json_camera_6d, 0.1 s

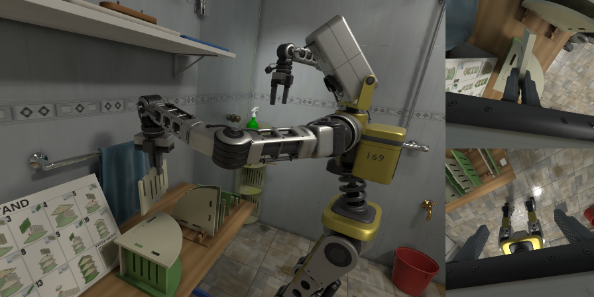R 249 -208 1058, -8 96 28, 61 -18 77, 110. L -212 71 767, -2 94 35, 98 9 -19, 7. Base. Camera 602, 8 -96 -28
{"right": {"position": [0.249, -0.208, 1.058], "rotation": [-0.787, -0.237, 0.570, 0.611, -0.176, 0.772], "gripper": 0.110}, "left": {"position": [-0.212, 0.071, 0.767], "rotation": [0.207, -0.336, 0.919, 0.978, 0.087, -0.189], "gripper": 0.007}, "base": [0.000, 0.000, 0.000]}

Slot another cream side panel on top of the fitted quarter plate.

{"right": {"position": [0.249, -0.208, 1.058], "rotation": [-0.787, -0.237, 0.570, 0.611, -0.176, 0.771], "gripper": 0.110}, "left": {"position": [-0.232, 0.113, 0.742], "rotation": [0.393, -0.247, 0.886, 0.917, 0.174, -0.359], "gripper": 0.000}, "base": [0.000, 0.000, 0.000]}
